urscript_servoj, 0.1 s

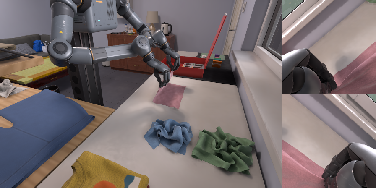R joints 14 42 -46 114 5 -69 60, 529 -144 874, 4 0 -100, 100 0 4, 0, tips 16 46 120, 24 55 124, 6 55 124, -13 50 121. L joints 24 45 -57 114 9 -68 68, 529 102 875, 3 -2 -100, -100 6 -3, 0, tips 13 -51 119, 24 -48 122, 6 -58 125, -13 -50 121. Torso joints 723. Base. Camera 718 -858 1199, -35 81 -47, 92 39 0
servoj([0.2452, 0.7340, -0.8073, 1.9984, 0.0933, -1.1972, 1.0499]) # right
rq_move(255) # right
set_thumb([0.016, 0.046, 0.120]) # right
set_index([0.024, 0.055, 0.124]) # right
set_middle([0.006, 0.055, 0.124]) # right
set_ring([-0.013, 0.050, 0.121]) # right
servoj([0.4196, 0.7845, -0.9973, 1.9869, 0.1525, -1.1852, 1.1843]) # left
rq_move(255) # left
set_thumb([0.013, -0.051, 0.119]) # left
set_index([0.024, -0.048, 0.122]) # left
set_middle([0.006, -0.058, 0.125]) # left
set_ring([-0.013, -0.050, 0.121]) # left
set_torso([0.723])
set_base([0.000, 0.000, 0.0000])

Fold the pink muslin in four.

servoj([0.2765, 0.7130, -0.8099, 1.9355, 0.1155, -1.1740, 1.0364]) # right
set_thumb([0.022, 0.072, 0.106]) # right
set_index([0.022, 0.038, 0.115]) # right
set_middle([0.006, 0.046, 0.120]) # right
servoj([0.4408, 0.7614, -1.0001, 1.9280, 0.1662, -1.1597, 1.1742]) # left
set_thumb([0.021, -0.073, 0.106]) # left
set_index([0.023, -0.035, 0.115]) # left
set_middle([0.006, -0.046, 0.119]) # left
set_base([0.000, 0.000, -0.0003])
